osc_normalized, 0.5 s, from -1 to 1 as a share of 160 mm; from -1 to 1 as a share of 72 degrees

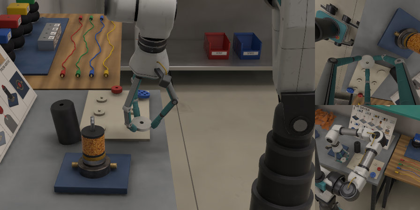R 373 112 75, 12 -16 -98, 99 1 12, 42, tips 0 -27 199, 23 13 199, -24 14 199. Base. Camera 250 1069 606, 8 -89 -45, -99 -10 2

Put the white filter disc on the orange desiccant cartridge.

[0.238, 0.282, 0.302, 0.075, 0.021, -0.255, 0.70, 0.000, 0.000, 0.000, 0.000, 0.000, 0.000, 0.000, 0.000, 0.000, 0.000, 0.000, 0.000]
